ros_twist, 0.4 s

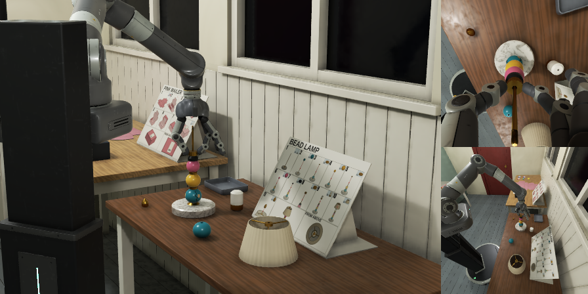R 636 -36 227, 0 0 -100, 57 -82 0, 24, tips 0 -25 176, 30 94 177, 0 23 178, -30 96 176. Base. Camera -1378 -1000 749, 90 38 -23, 39 -92 0

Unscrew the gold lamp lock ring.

twist: {linear: {x: 0.000, y: 0.000, z: 0.000}, angular: {x: 0.02, y: 0.00, z: 2.07}}
gripper: {position: 0.009}
thumb: {thumb_x: 0.000, thumb_y: 0.000, thumb_z: 0.000}
index: {index_x: 0.000, index_y: 0.000, index_z: 0.000}
middle: {middle_x: 0.000, middle_y: 0.000, middle_z: 0.000}
ring: {ring_x: 0.000, ring_y: 0.000, ring_z: 0.000}
cmd_vel: {linear: {x: 0.000, y: 0.000}, angular: {z: 0.000}}
